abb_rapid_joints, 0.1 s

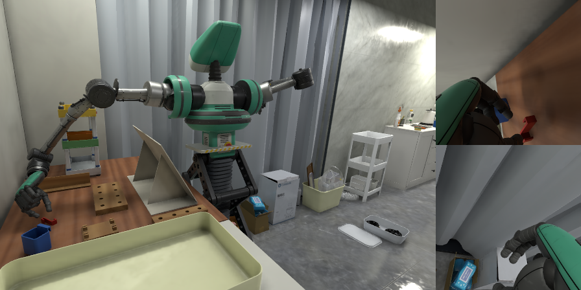R joints 65 137 -61 128 -85 47 -153, 303 -524 296, 1 0 -100, 91 -41 1, 36, tips 15 21 124, 24 73 126, 6 73 126, -10 40 66, -21 39 60. L joints 39 100 -110 63 -86 70 -101, -105 730 41, -57 -46 -68, 64 -77 -1, 13, tips 15 -27 124, 15 -67 126, 6 -43 74, -10 -40 66, -21 -39 60. Torso joints 273. Base. Camera -1011 601 479, 83 -50 -25, -51 -86 4
T_ROB_R: MoveAbsJ [65.0,136.7,-61.0,127.9,-84.8,47.3,-153.2], vmax, fine, tool0;
T_ROB_R: g_MoveTo 36.1;
T_ROB_R: Set_thumb [15.1,21.5,124.3];
T_ROB_R: Set_index [23.6,72.6,125.8];
T_ROB_R: Set_middle [5.9,72.6,125.7];
T_ROB_R: Set_ring [-9.5,40.4,65.5];
T_ROB_R: Set_little [-21.3,39.0,59.7];
T_ROB_L: MoveAbsJ [39.2,99.9,-109.9,62.8,-85.7,69.6,-100.7], vmax, fine, tool0;
T_ROB_L: g_MoveTo 13.3;
T_ROB_L: Set_thumb [15.4,-26.8,124.3];
T_ROB_L: Set_index [14.9,-67.0,125.8];
T_ROB_L: Set_middle [6.1,-43.1,73.9];
T_ROB_L: Set_ring [-9.6,-40.2,66.3];
T_ROB_L: Set_little [-21.0,-39.0,60.1];
Set_torso [272.9];
Set_base [0.0,0.0,0.0];

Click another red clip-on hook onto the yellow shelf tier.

T_ROB_R: g_MoveTo 35.9;
T_ROB_R: Set_thumb [15.0,21.7,124.3];
T_ROB_R: Set_index [24.2,73.0,125.7];
T_ROB_R: Set_ring [-9.6,40.3,65.5];
T_ROB_R: Set_little [-21.2,39.1,59.8];
T_ROB_L: MoveAbsJ [38.1,96.6,-109.4,60.8,-89.1,71.8,-104.7], vmax, fine, tool0;
T_ROB_L: Set_thumb [15.3,-26.9,124.3];
T_ROB_L: Set_index [14.7,-66.7,125.9];
T_ROB_L: Set_middle [6.1,-43.3,73.6];
T_ROB_L: Set_little [-20.8,-39.1,60.0];
